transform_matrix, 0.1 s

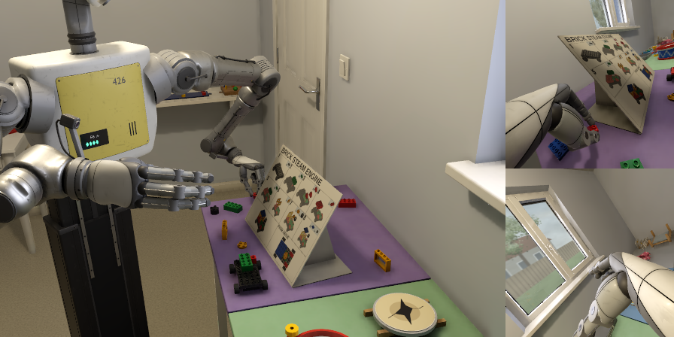R 636 -119 555, 22 94 -25, 97 -18 17, 104, tips 9 -10 133, 25 112 135, 7 113 135, -11 113 131. L 12 574 69, 44 -16 -89, -84 -43 -34, 4, tips 16 -34 135, 18 -61 136, 7 -48 73, -11 -44 65. Base. Camera 1247 -518 879, -69 60 -40, 67 74 -4
right matrix: -0.114 0.969 0.219 0.636 0.282 -0.180 0.942 -0.119 0.953 0.170 -0.252 0.555; gripper: 0.104; thumb: 0.009 -0.010 0.133; index: 0.025 0.112 0.135; middle: 0.007 0.113 0.135; ring: -0.011 0.113 0.131
left matrix: 0.323 -0.840 0.435 0.012 -0.891 -0.425 -0.160 0.574 0.319 -0.336 -0.886 0.069; gripper: 0.004; thumb: 0.016 -0.034 0.135; index: 0.018 -0.061 0.136; middle: 0.007 -0.048 0.073; ring: -0.011 -0.044 0.065
base: 0.000 0.000 0.000

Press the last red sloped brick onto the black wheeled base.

right matrix: -0.115 0.969 0.220 0.636 0.281 -0.180 0.943 -0.119 0.953 0.170 -0.251 0.555
left matrix: 0.398 -0.761 0.512 0.011 -0.817 -0.548 -0.180 0.573 0.417 -0.346 -0.840 0.064; gripper: 0.000; thumb: 0.016 -0.040 0.133; index: 0.018 -0.057 0.135
